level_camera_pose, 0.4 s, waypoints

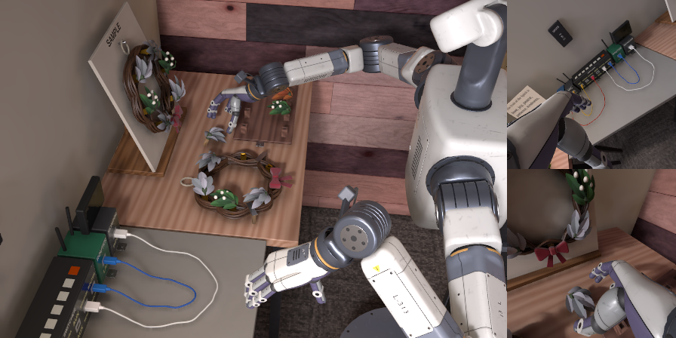R -84 1084 1441, -41 85 -33, -59 3 81, 79, tips 15 0 124, 24 94 125, 6 93 125, -10 40 66, -22 39 60. L 67 858 648, 0 100 0, 99 0 -12, 96, tips 15 12 123, 21 -106 124, 4 -106 125, -13 -107 122, -28 -104 102. Base. Camera 1141, 1 66 75, 100 -1 0
R479771610459585467441503581079t500500500i500500500m500500500r500500500l500500500 L517714412500600500599500488096t500500500i500500500m500500500r500500500l500500500 B500500500

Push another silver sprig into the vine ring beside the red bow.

R479771610457585469444501583079l500500499
